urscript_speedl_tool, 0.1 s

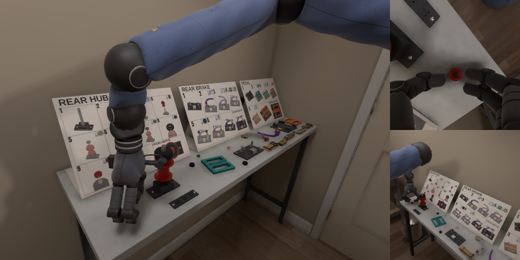R -137 396 405, 0 100 0, -4 0 -100, 31, tips 0 -27 159, 15 26 160, -15 26 160. Base. Camera 421, 2 38 93, 100 -7 0

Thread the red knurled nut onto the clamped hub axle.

speedl(in_tool([-0.002, 0.002, 0.046, 0.00, 0.00, 0.00]), a=5)
rq_move(203)
set_thumb([0.000, 0.000, 0.000])
set_index([0.000, 0.000, 0.000])
set_middle([0.000, 0.000, 0.000])
set_base([0.000, 0.000, 0.00])
